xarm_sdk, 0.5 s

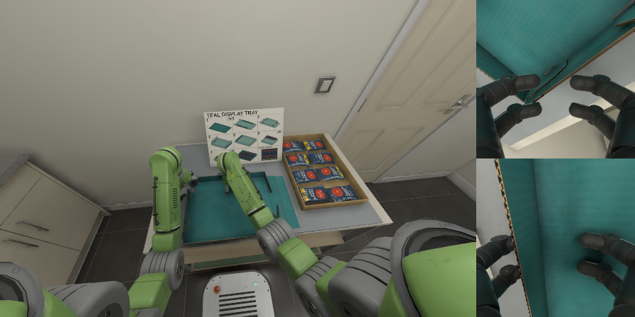R 558 -7 17, 25 0 -97, -97 -1 -25, 49, tips 18 -33 133, 18 32 130, -18 32 130, -18 -33 131. L 483 191 104, 15 1 -99, -71 70 -10, 30, tips 19 22 129, 18 -24 131, -18 -23 130, -18 24 130. Base. Camera 106 -7 737, 65 -6 -76, -9 -100 0
right.set_servo_cartesian([558.4, -7.2, 17.1, -165.8, 0.1, -89.6])
right.set_gripper_position(332)
right.move_thumb(17.8, -33.1, 133.2)
right.move_index(18.4, 32.1, 130.4)
right.move_middle(-18.4, 32.1, 130.5)
right.move_ring(-18.4, -32.7, 130.7)
left.set_servo_cartesian([482.9, 191.4, 104.4, -174.1, 6.6, -133.8])
left.set_gripper_position(202)
left.move_thumb(18.8, 21.9, 129.2)
left.move_index(18.4, -24.0, 130.6)
left.move_middle(-18.4, -23.5, 129.8)
left.move_ring(-18.4, 24.0, 130.3)
base.move(0.0, 0.0, 0.0)

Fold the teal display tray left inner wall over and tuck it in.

right.set_servo_cartesian([556.1, -7.9, 3.6, -165.1, 0.0, -89.7])
right.set_gripper_position(369)
right.move_thumb(18.8, -32.1, 133.2)
right.move_index(18.4, 38.0, 134.4)
right.move_middle(-18.4, 37.4, 133.6)
right.move_ring(-18.4, -25.7, 127.7)
left.set_servo_cartesian([484.2, 180.6, 100.2, -174.1, 6.3, -133.7])
left.set_gripper_position(194)
left.move_thumb(17.9, 20.9, 130.3)
left.move_index(18.4, -24.0, 131.0)
left.move_middle(-18.4, -24.5, 131.1)
left.move_ring(-18.4, 24.4, 130.8)
